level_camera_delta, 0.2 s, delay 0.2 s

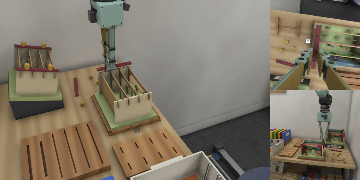R -94 475 826, 0 100 0, 40 0 -92, 15. Base. Camera 639, 0 59 81, 100 -1 0

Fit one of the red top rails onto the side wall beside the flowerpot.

R500510500500500500485 B500500500
